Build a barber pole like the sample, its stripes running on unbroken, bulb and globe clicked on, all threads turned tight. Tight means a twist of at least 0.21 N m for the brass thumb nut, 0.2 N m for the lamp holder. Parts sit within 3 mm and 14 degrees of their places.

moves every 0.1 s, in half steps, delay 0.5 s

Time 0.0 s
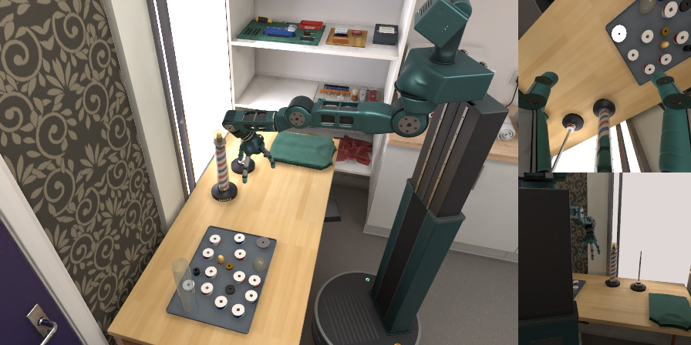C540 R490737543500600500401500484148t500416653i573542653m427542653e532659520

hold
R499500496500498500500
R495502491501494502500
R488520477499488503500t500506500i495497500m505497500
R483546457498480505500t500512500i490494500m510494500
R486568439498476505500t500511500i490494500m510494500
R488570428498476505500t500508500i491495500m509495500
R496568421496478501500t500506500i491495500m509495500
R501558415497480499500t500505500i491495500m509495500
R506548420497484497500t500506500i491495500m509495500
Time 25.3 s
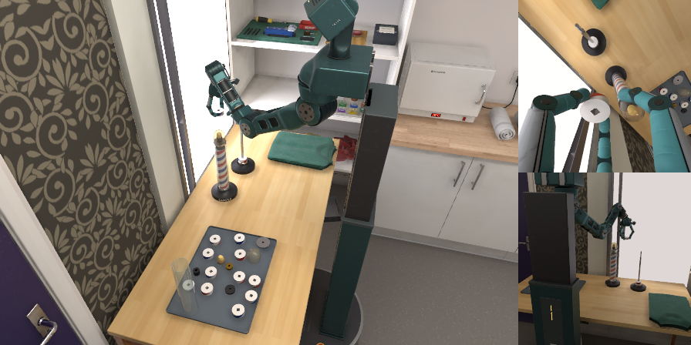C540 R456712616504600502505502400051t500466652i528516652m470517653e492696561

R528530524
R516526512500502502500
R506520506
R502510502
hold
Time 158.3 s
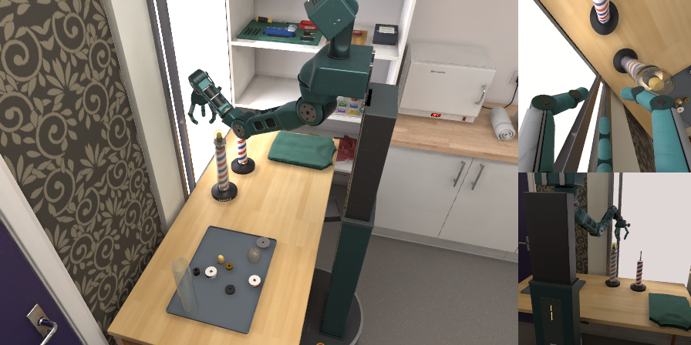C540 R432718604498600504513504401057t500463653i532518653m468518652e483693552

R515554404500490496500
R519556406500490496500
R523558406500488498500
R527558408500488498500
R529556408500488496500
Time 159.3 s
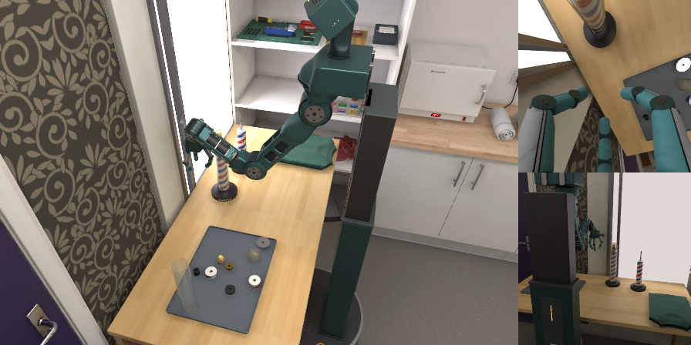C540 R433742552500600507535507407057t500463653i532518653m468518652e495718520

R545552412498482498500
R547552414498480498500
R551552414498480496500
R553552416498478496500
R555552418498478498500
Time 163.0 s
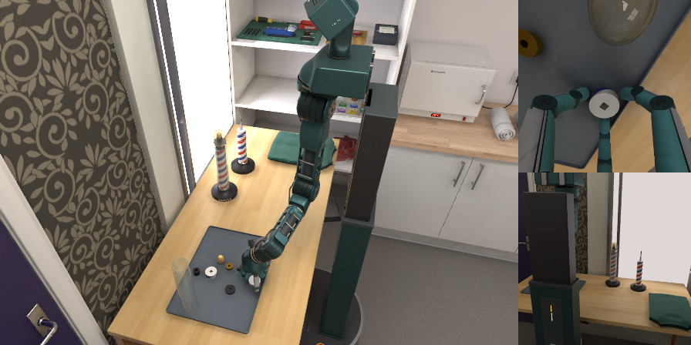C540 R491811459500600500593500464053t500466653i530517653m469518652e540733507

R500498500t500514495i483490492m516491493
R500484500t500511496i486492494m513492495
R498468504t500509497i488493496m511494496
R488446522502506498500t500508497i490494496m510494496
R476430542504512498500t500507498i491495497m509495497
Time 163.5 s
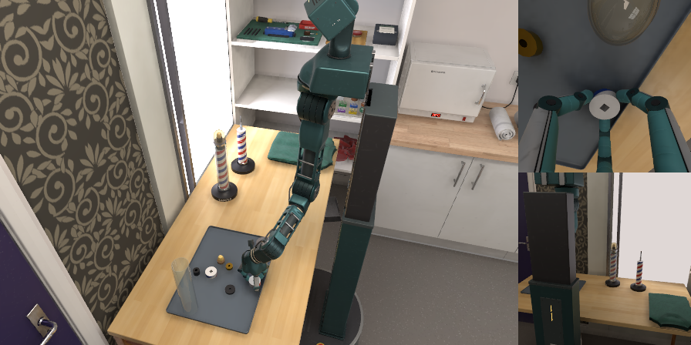C540 R491811459500600500593500464041t500472652i525514652m474515652e540733506

R468426562504518498500t500506498m508496498
R461430574504522498500i492495497
R459434580506524500500t500506498m507496498
R459436582506524500500t500505499i493496498m506497498
R461436582506526500500t500504499i494497498
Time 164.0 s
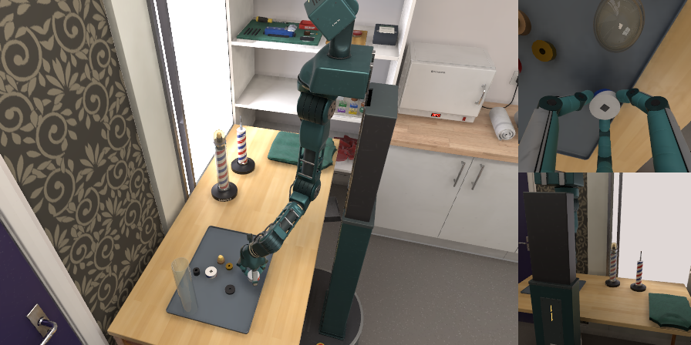C540 R490803462501600501592500461041t500472652i525514652m474515652e541733508

R461436582506526500500m505497498
R461434580506524500500t500503499i496498499m504498499
R461432580504524502500t500502499i497498499m503499499
R459432578504524502500m502499499
R459432578506522504500i497499499
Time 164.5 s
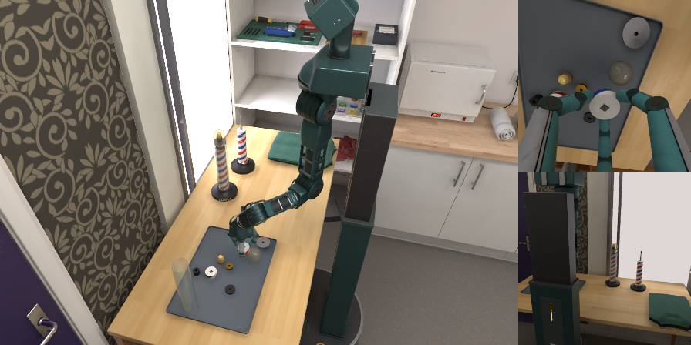C540 R480784482502600504582500443041t500472653i525514652m474515652e544734512

R461430578506522504500t500504498i495497498m505497498
R463428578506522504500t500506498i492496497m508495497
R465430578504520504500t500508498i490494496m510494497
R467430580504520504500t500510496i486493494m513492495
R471430582504520506500t500510496
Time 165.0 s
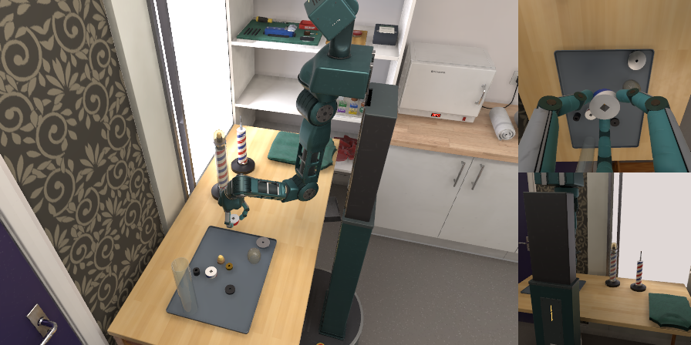C540 R469766503503600506568503426042t500471652i525514653m473515652e539733509

R473430582506520506500t500509497i488494496m511494496
R477432584506520504500t500508497
R479432586504520504500
R483434588504518504500
R487436588504518504500
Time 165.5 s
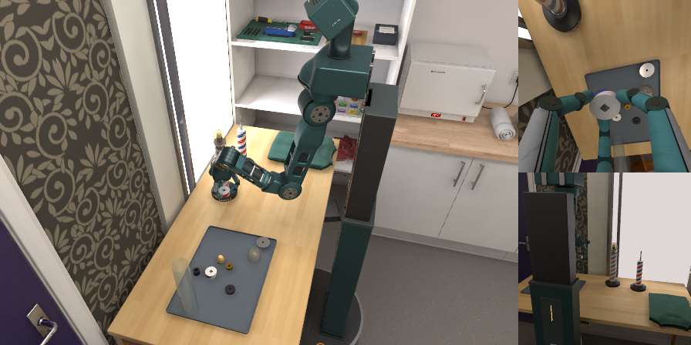C540 R460748525500600509552508415040t500472652i524514652m474515652e524731509

R491438592504520502500
R495442594502520502500t500507498i489495496m510494497
R497448598502520502500i489495496
R499454600502520500500i490495496
R503460604500520500500t500507498i490495497m509495497
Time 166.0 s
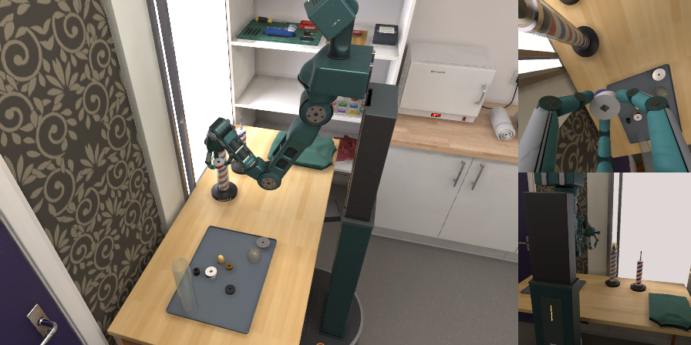C540 R455730548498599513536513407041t500472652i524514652m474515652e507725516

R507468606498520500500t500506498i491496497m508496497
R511478608496520500500t500505498i492497497m507496497
R513488608496520500500t500504499i493497498m506497498
R515498610496520500500i494497498m506497498
R519506608494520500500t500505498i492497497m507496497
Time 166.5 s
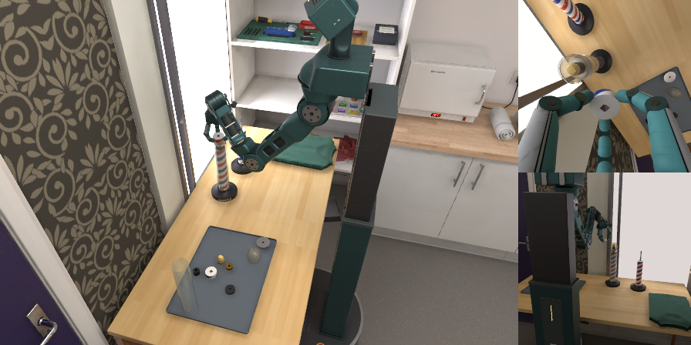C540 R454716573499599514518514403041t500472652i525514652m474515652e494715531

R523516606492520502500i493497497
R527522606494522502500i493497498m506497498
R533528602494522502500t500506498i491496497m509496497
R537532598496520502500t500510497i486493495m513493495
R541536592496520504500i485493494m514493495
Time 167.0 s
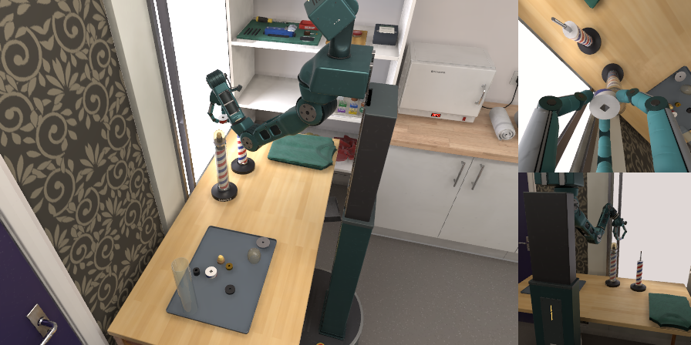C540 R457712602502600509499509400041t500472652i525514652m474515652e492705550

R541538582498518504500i486493495
R534534562500514502500t500509497i488494495m512494496
R524528540500510502500t500507498i489495496m510495497
R514524522t500506498i490496497m509495497
R508520512502504502500i491496497m508496497
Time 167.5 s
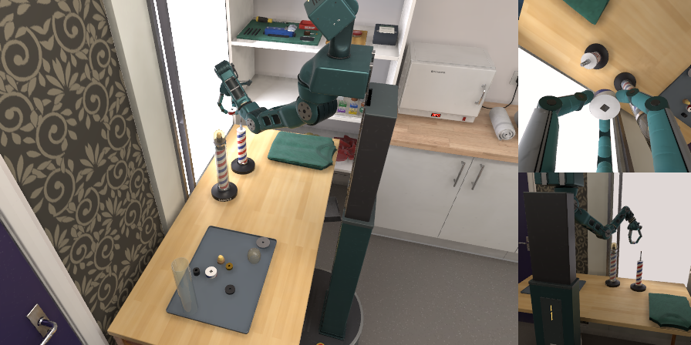C540 R466719630502600501480502402040t500472652i524514652m474515652e497695566

R502514504t500505498i492497497m507496497
R500504500i493497498m507497498
Ri493497497m507497498
Rt500506498i491496497m508496497
Rt500507498i490496496m510495497
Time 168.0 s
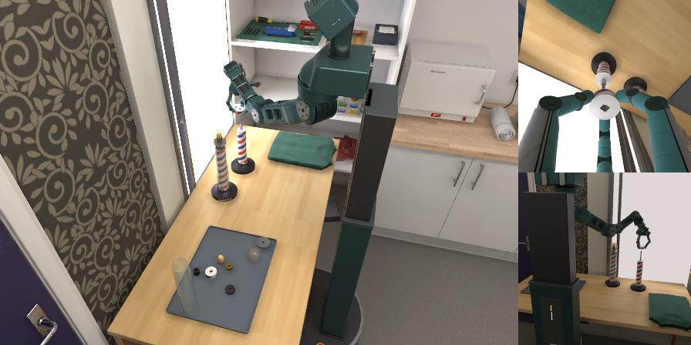C540 R473727642500600499470499405041t500472652i525514652m474515652e502690573

Ri489495496m511495496
Rt500508498i489495496
Ri489495496m510495496
Rt500507498i490496497m509495497
Rt500505498i491497497m508496498
R500502500t500504498i493498498m506497498
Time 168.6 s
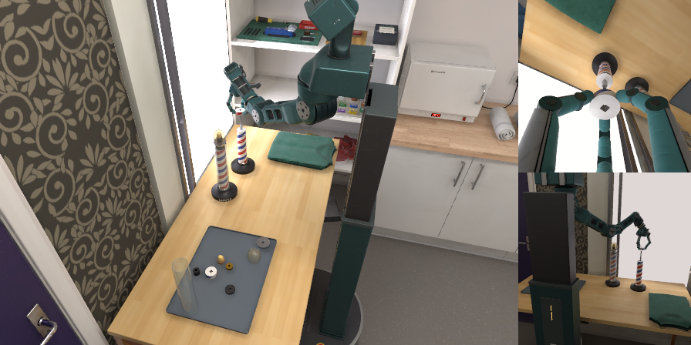C540 R474728643500600500469500405041t500472652i525514652m474515652e503691573

R500506500500498500500t500503499i494498499m505498499
R502512500500496500500i494498499m505498499
R502518500500496500500t500505498i491497497m508496497
R500522500i492497497m508497497
R500530500t500504499i493498498m506498498
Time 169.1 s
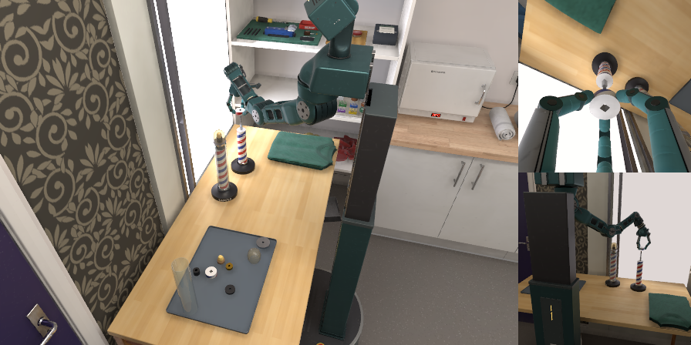C540 R474728643500600500469500405041t500472652i525514652m474515652e503691573

R500536500i493498498m507497498
R500544500t500506498i491497496m509496497
R500548500i491497497m508496498
R500544500t500505498i492497497m507497498
R500536500t500505498i491497497m508496497
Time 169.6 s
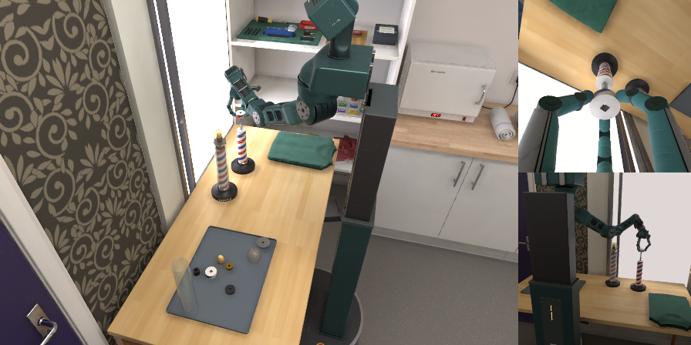C540 R474732643500600500472500404041t500472652i525514653m474515652e503692573

R500536500i491497497m509496497
R500540498t500506498i490496497m510496497
R500532500t500508498i488496496m511495496
R500522500t500506498i491496497m509496497
Rt500502499i497499499m503499499
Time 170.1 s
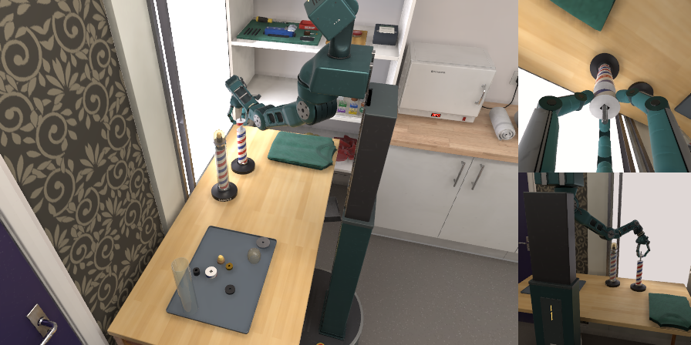C540 R474744643500600500472500404041t500472652i525514652m474515652e504695571

Rt500499500i501500500m499500500
Rt500498500i501501500m499501500
R500500500t500498500i502501500m498501500
Rt500498500i502501500m498501500
Rt500494500i505503500m496503500
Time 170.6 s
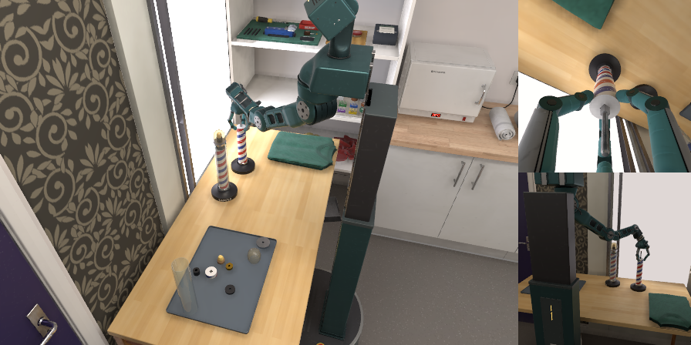C540 R474752643500600500472500404041t500472652i525514652m474515652e505696570

Rm497502500
Rt500496500
R500498500
R500484500
R500466500
R500438500
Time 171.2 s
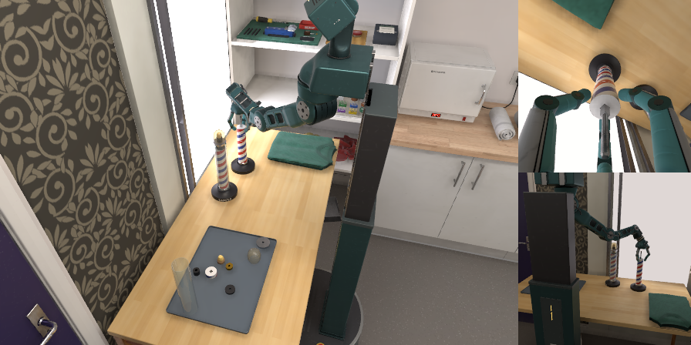C540 R474752643500600500472500404052t500466652i529517652m470517652e505696570

R496414498500498500500
R478408490502494500500
R456418480500492500500
R430438468500488500500
R412460455502484500500
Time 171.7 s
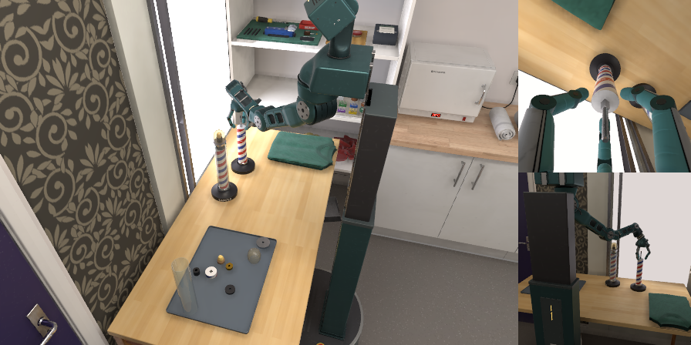C540 R474747643500600500472500404056t500464652i531518652m469518652e505696571

R406476445502482498500
R408482439502482500500
R412490433500484500500
R416496427500484500500
R421502423500486500500
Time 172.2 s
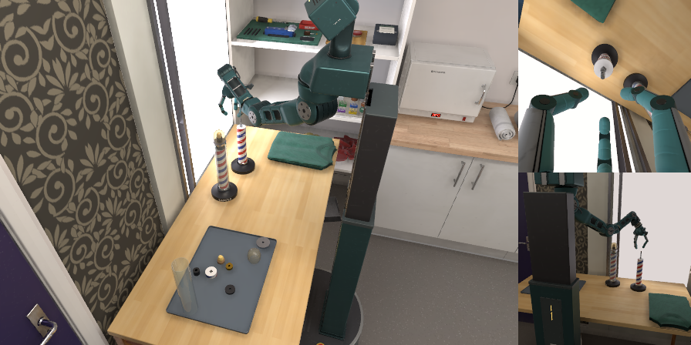C540 R463727638499600501479501402056t500464652i531518652m469518652e499690571

R427508417500486500500
R435518412500486498500
R443524408500488498500
R453532406498488496500
R461536404498490496500
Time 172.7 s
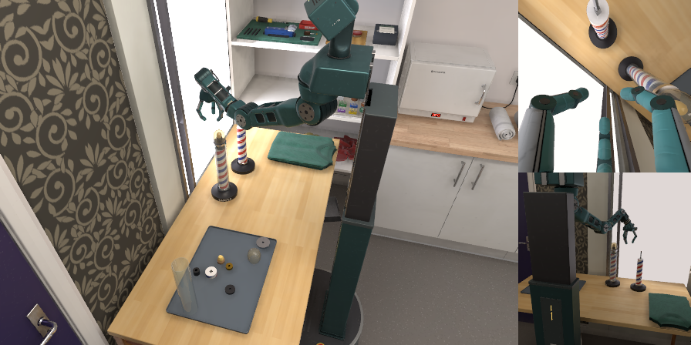C540 R439723621500600503494503400056t500464652i531518652m469518652e487687562

R469542404498490498500
R473548404498490498500
R481552402498490496500
R487554402500492496500
R493556404500492496500
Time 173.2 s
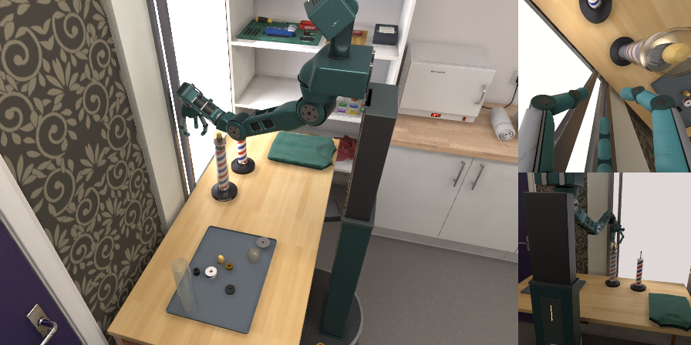C540 R424729597502600502506502400056t500464652i531518652m469518652e479691548

R497556406500490496500
R503558406500490498500
R507560406500488498500
R511560408500488498500
R513560408500488498500
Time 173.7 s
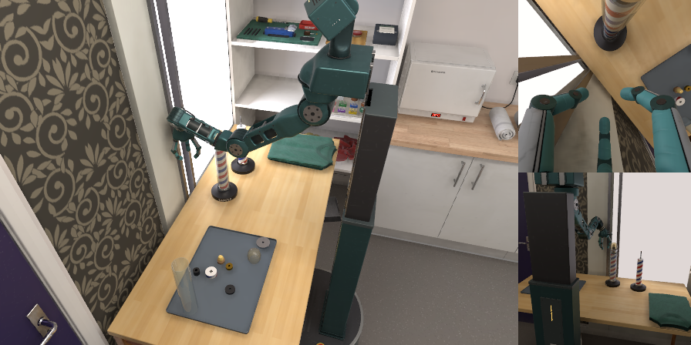C540 R418743571504600502514502401056t500464652i531518652m469518652e479700533

R519560408500488500500
R521560408500486500500
R525558408500484500500
R527558408498484500500
R531558410498484502500
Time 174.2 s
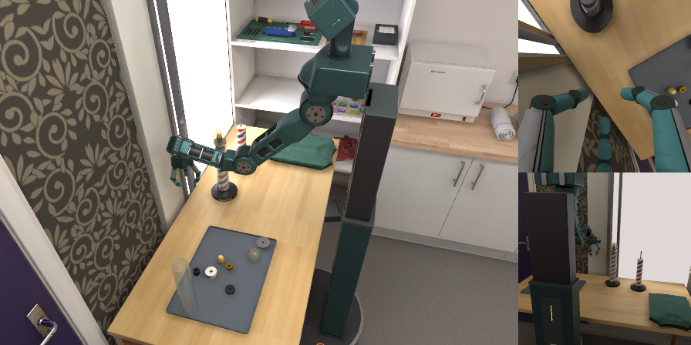C540 R420758546507600503524502403056t500464652i531518652m469518652e484709520

R533556410500484502500
R535554410500482502500
R537554410498480502500
R537552410496480502500
R537550408496480502500
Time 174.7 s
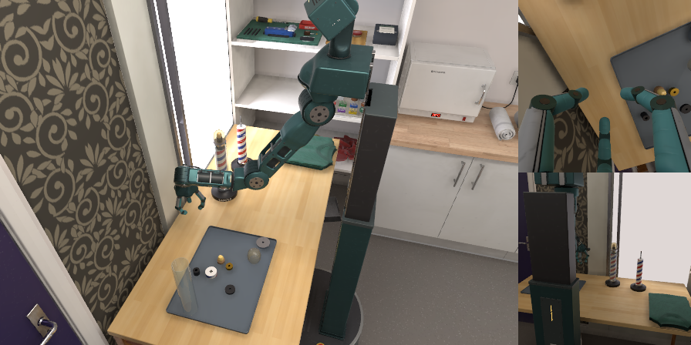C540 R426774521506600504537502407056t500464652i531518652m469518652e494718508

R539548408496480502500
R541548408496478502500
R541546414496480502500
R537542422494482502500
R528532442494486502500
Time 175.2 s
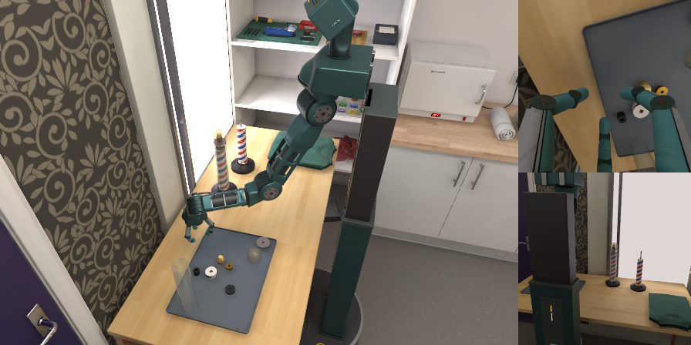C540 R435789497503600504553502415056t500464652i531518652m469518652e504723500

R520524462496490502500
R512520478498494500500
R506518484498496500500
R502510492
hold
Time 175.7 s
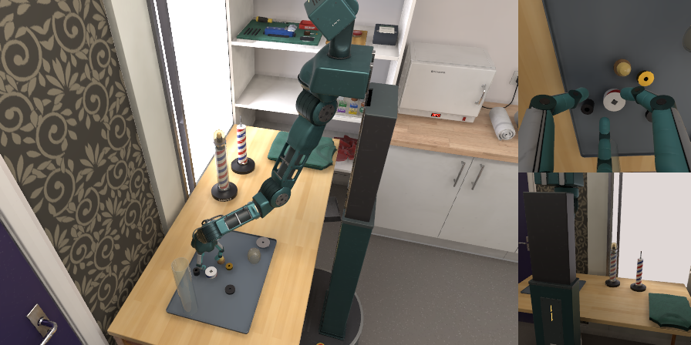C540 R445801474501600502567501426056t500464652i531518652m469518652e511725493

hold
hold
hold
hold
hold
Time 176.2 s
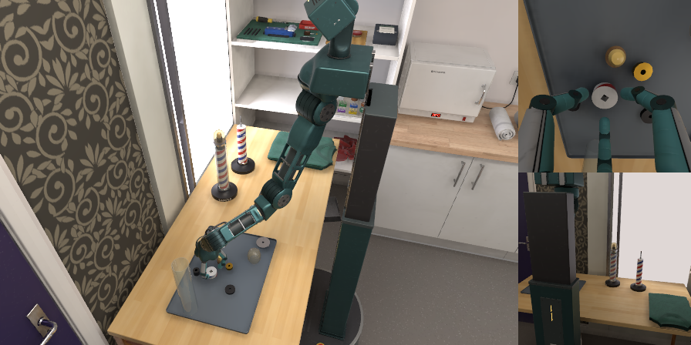C540 R447805469500600500570500429056t500464652i531518652m469518652e512725491

R500508500
R500516500
R500522500
R500526500
R500522500
R500514500500498500500t500502500i498499500m502499500
R500506500t500504500i496497500m504498500
Rt500504500
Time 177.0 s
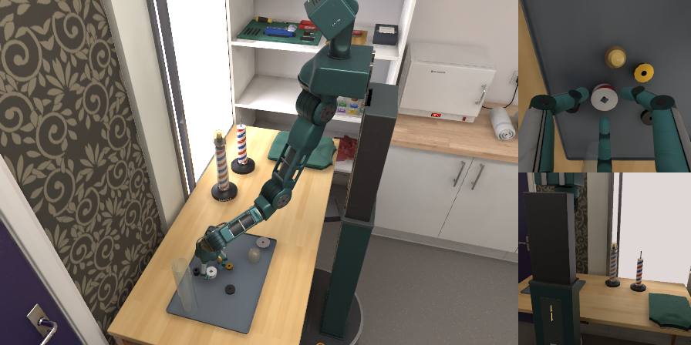C540 R448806470500600500570500429056t500464652i531518652m469518652e512725490

Rt500504500i496498500m504498500
Rt500501500i499500500m501500500
Rt500509497i487493495m512493496
Rt500501500i498499500m501499500
R500498500t500506498i492495497m508496497
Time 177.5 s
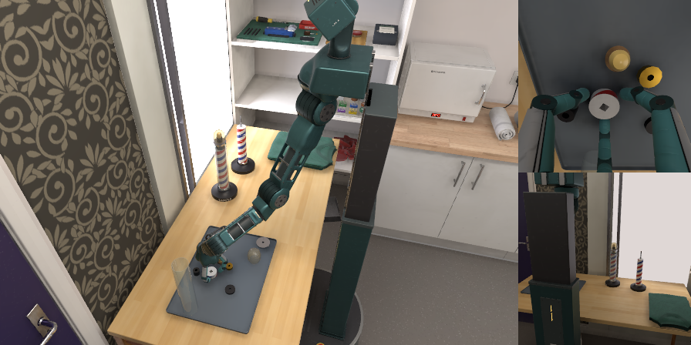C540 R448811470500600500571500430052t500466652i530517652m470517652e509723489

R500490500t500516494i479488490m520488491
R498476504t500525489i470482482m530483483
R486460530502508500500t500523490i472484484m527484485
R474446558502516498500t500521491i474485485m525486486
R463442580502522498500t500518493i477486488m522487489
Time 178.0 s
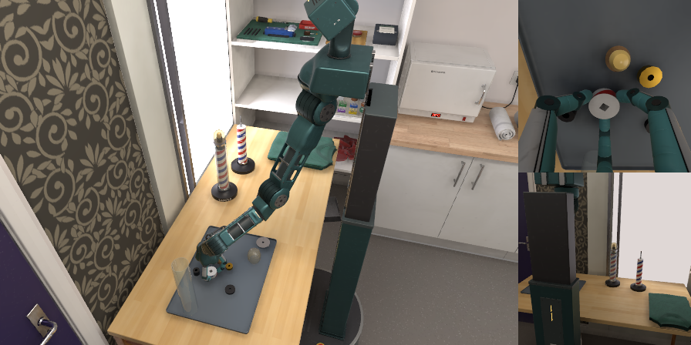C540 R448811470500600500571500429042t500470652i525514652m475515652e509723489

R461446590502524498500t500517493i478487489m520488490
R459446594504524498500t500516494i480488490m519489491
R459444592504524498500t500515494i481488490
R461442592502522498500i481489491m518489492
R463440592502522500500m518490492
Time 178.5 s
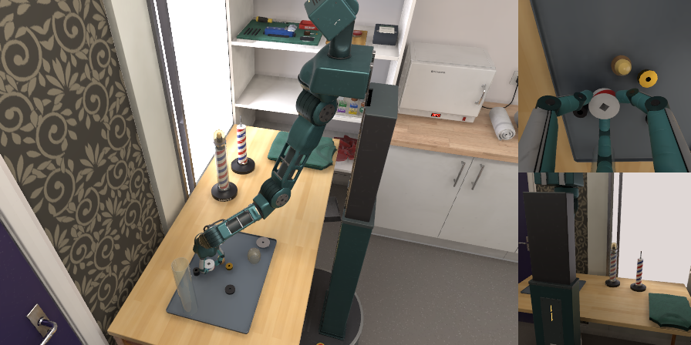C540 R445803475500600501567500426039t500472651i524514651m476514651e511725493

R465440592502520500500i482489491
R465438590502518500500
R469438590502518500500
R471438592502518500500
R475438592502518500500
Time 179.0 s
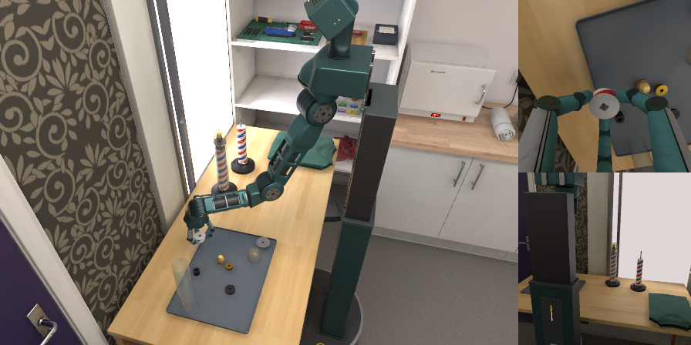C540 R434788500503600502549500413040t500471651i524514652m476514651e505724501

R477436592502518500500
R481436594502516500500
R485436594502516500500
R487436594502514502500
R489436594502514502500
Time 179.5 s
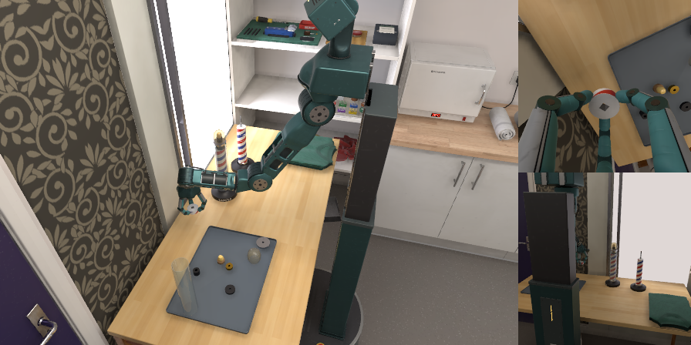C540 R426772524503600502533501406040t500471651i524514652m476514651e496719509

R493438596500514502500
R497438598500514502500
R501440598502514502500
R505442598502514502500
R513444598500514502500
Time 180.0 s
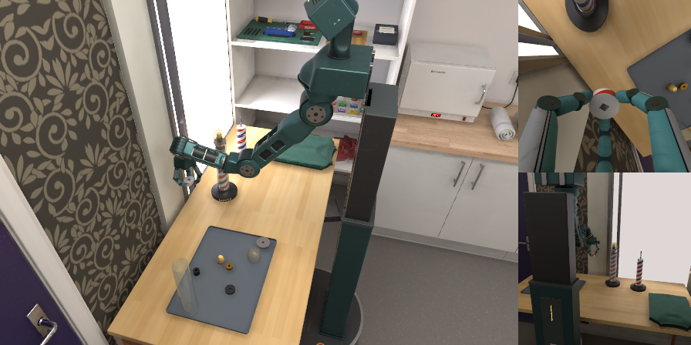C540 R421755549503600503519502402040t500471651i524514652m476514651e487711520

R519446598500514502500
R525452600500514502500t500514495i483489492m517490492
R533456600502514502500
R543462598502514502500i483489492
R551468596500514502500i483489492
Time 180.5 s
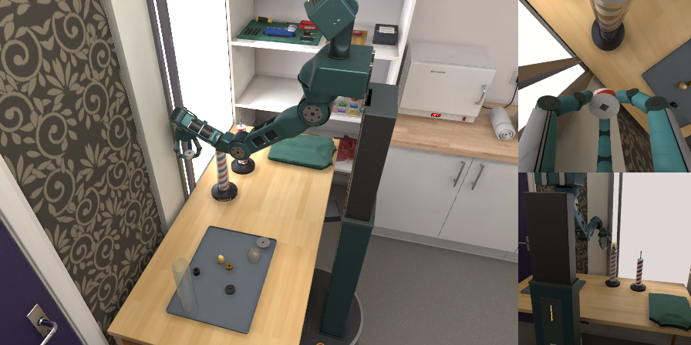C540 R421739575501600503505503400040t500471651i524514652m476514651e480701534

R559476594500514502500i483489492m516490493
R567482590500516500500i483489492m516490493
R575490585500516500500i484489493m516490493
R581496581500516500500t500513495i484489493m516490493
R586502575500516500500i484489492m516490493
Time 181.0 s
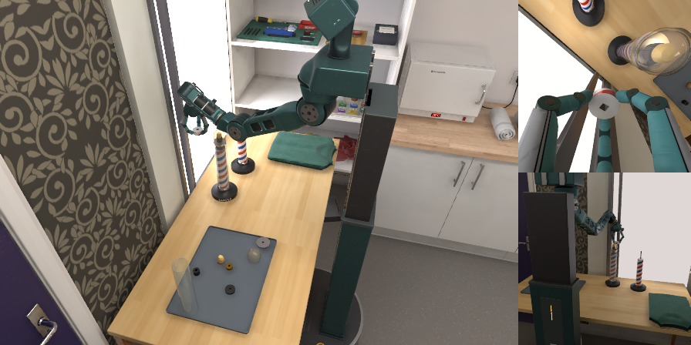C540 R428726602500600503492503400040t500471652i524514652m476514651e480691550

R590504569498516500500i484489492m515490493
R590510561498516500500i484489492m515490493
R586514553500514498500i484489492m515490493
R566514536500510498500i484489492m515490493
R546514524500508500500i484489492m515490493
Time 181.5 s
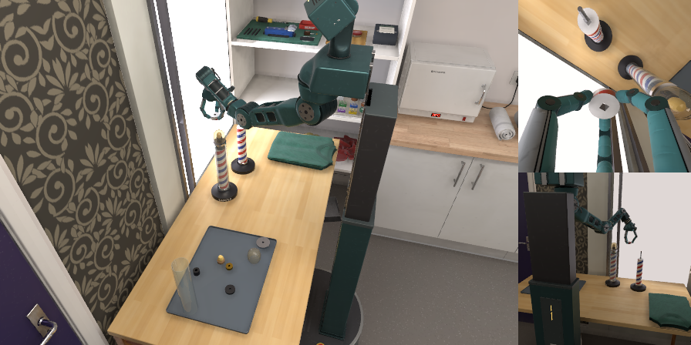C540 R447722625500600502478502402040t500471652i524514652m476514651e488687564

R528514514i484489492m516490493
R518514508500504500500i484489492m516490493
R510508504i484489492m515490493
Ri484489492m515490493
Ri484489492m515490493
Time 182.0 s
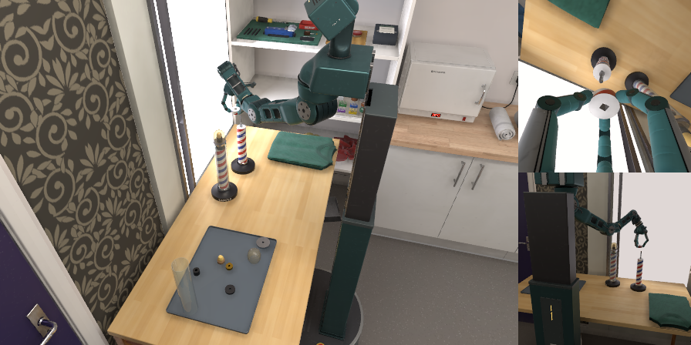C540 R469725640500600501466501406040t500471652i524514652m476514651e499688572

Ri484489492m515490493
Ri484489492m515490493
Ri484489492m515490493
Ri484489492m515490493
Ri484489492m515490493
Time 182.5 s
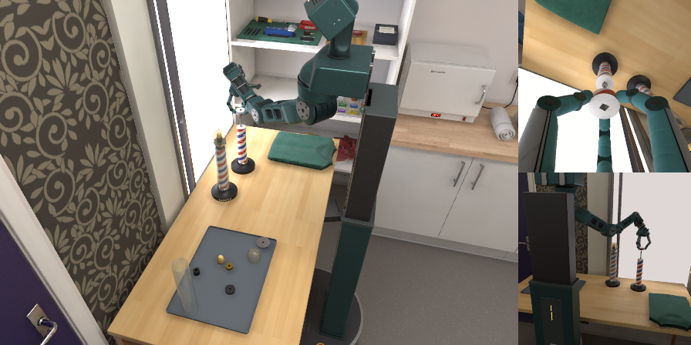C540 R474728643500600500463500407040t500471652i524514652m476514651e502690573

Ri484489492m515490493
Ri484489492m515490493
R500500498i484488492m515490493
R500506498i484488492m515490493
R498514498i484488492m515490493
R498520498i484488492m515490493
R500522498i484488492m515490493
R500530500i484488492m515490493
R500540500i484488492m515490493
R500546500i484488492m515490493
R500548500i484488492m515490493
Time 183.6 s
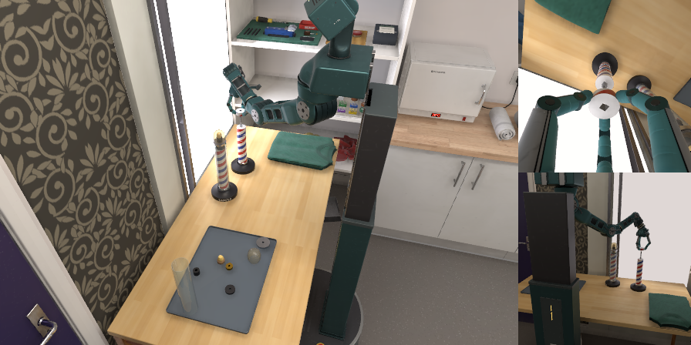C540 R473729642500600500463500407040t500471652i524514652m476514651e502690573

R500542500i485488492m515490493
R502534498i485488492m515490493
R500524500i485488492m515489493
R500518500t500510497i488491495m512492495
R500510500t500503499i496497499m504497499
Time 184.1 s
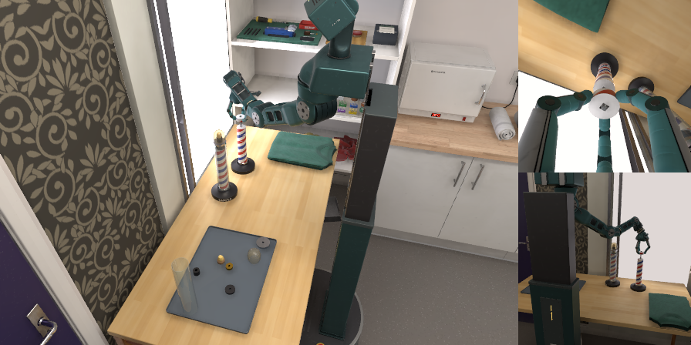C540 R473738642500600500463500407040t500471652i524514652m476514651e503693572

Rt500499500i501500500m499500500
Rt500499500
R500500500t500498500i501501500m499501500
Rt500498500i502501500m498501500
Rt500495500i505503500m495503500
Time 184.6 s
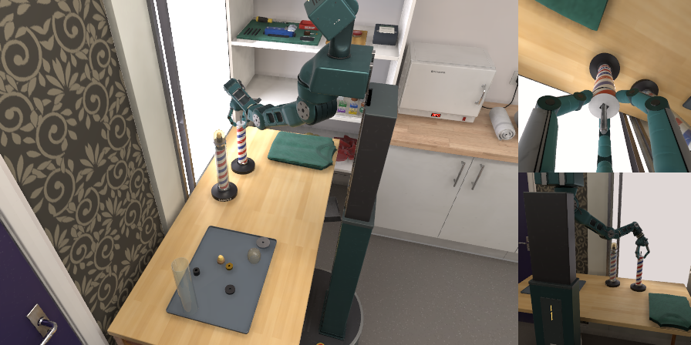C540 R473747642500600500463500407040t500471652i524514652m476514651e503694571

Ri505503500
hold
R500492500
R500480500m499501500
R500456500
R500428500
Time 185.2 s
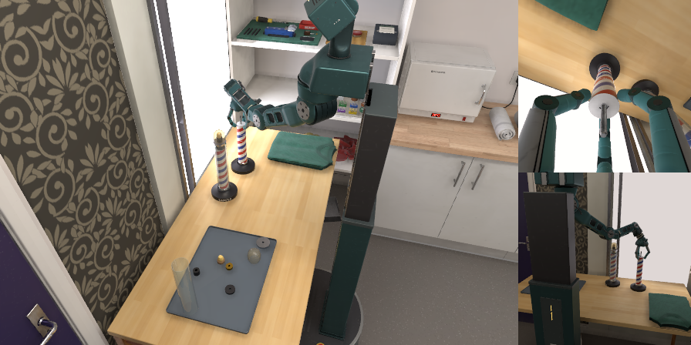C540 R473747642500600500463500407049t500467652i528516652m472516652e503695571

R508422488500500498500t500504500i497498500m503498500
R528446460498502492500t500509498i488493497m511493497
R542484432498504488500t500500501i499500500m500500501
R545516416498504488500t500503499i496498499m504498499
R541538408496504490500t500498501i503502501m497501501
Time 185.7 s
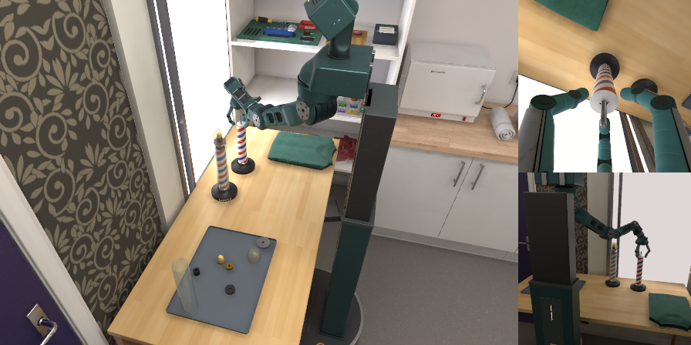C540 R473743642500600501463500407056t500464652i531518652m469518652e503694571

R533548404496504490500i502501501
R525550402496502492500m498501501
R519550400496502494500
R511548400
R503546400498500498500
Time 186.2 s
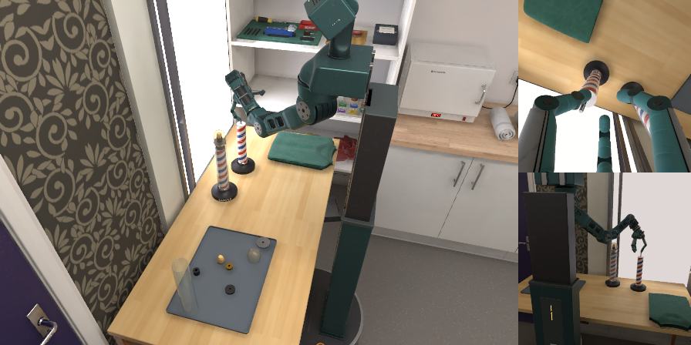C540 R481733631506600500461503408046t500468652i526515651m473516652e505703565

R493546400
R487548402498498500500
R481548404500496500500
R479548404500494502500
R475548404500494504500
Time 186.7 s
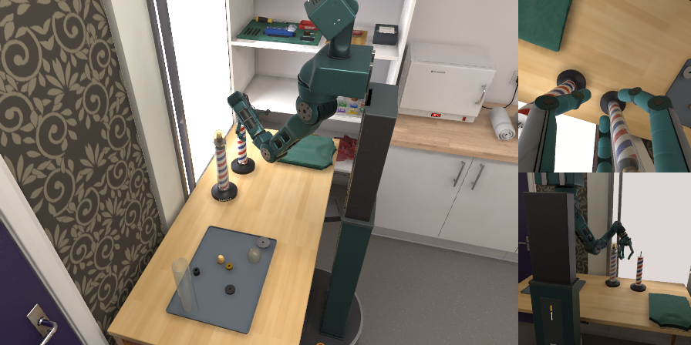C540 R487745605511599498459503409048t500468652i528516652m472516652e512720546

R473548406500494504500
R473548406500492504500
R473550406500492504500
R473550406502492504500
R475548406502490506500
